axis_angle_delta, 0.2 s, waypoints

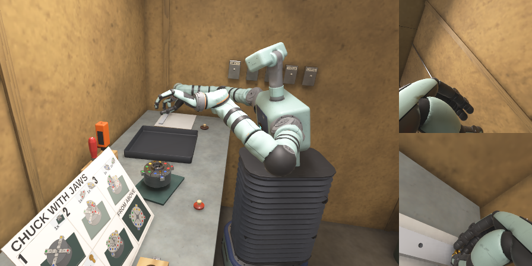R 616 -611 34, 0 0 -100, 81 -59 0, 2, tips 13 31 104, 20 47 105, 6 43 106. L 592 319 385, 81 12 -58, -54 -25 -81, 20, tips 13 -23 105, 17 -56 105, 3 -55 105. Base. Camera 530 1146 678, -8 -91 -41, -100 6 6

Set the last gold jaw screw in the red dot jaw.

right position: 0.0 0.0 2.6; rotation: -0.54 -0.71 -0.44 0.2; gripper: 0.0; thumb: 0.0 0.2 0.0; index: 0.0 -0.1 0.0; middle: 0.0 0.0 -0.1
left position: 0.0 0.1 0.0; rotation: 0.10 0.99 0.11 0.4; gripper: 2.0; thumb: 0.0 0.0 0.0
